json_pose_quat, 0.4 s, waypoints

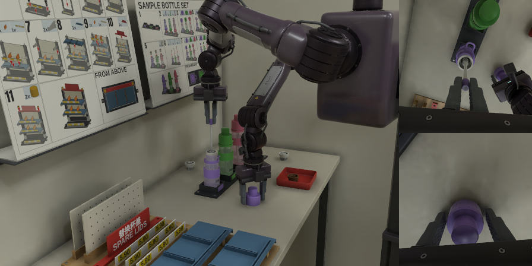R 384 5 17, 0 0 -100, -46 -89 0, 63. L 556 7 267, 0 0 -100, -89 -45 0, 11. Base. Camera -309 1111 632, 61 -74 -28, -77 -63 -3
{"right": {"position": [0.384, 0.005, 0.017], "rotation": [0.001, -0.972, 0.236, -0.001], "gripper": 0.063}, "left": {"position": [0.556, 0.007, 0.267], "rotation": [0.002, -0.852, 0.524, 0.000], "gripper": 0.011}, "base": [0.000, 0.000, 0.000]}

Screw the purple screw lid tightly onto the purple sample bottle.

{"left": {"position": [0.556, 0.007, 0.199], "rotation": [0.001, -0.852, 0.524, 0.000], "gripper": 0.009}}
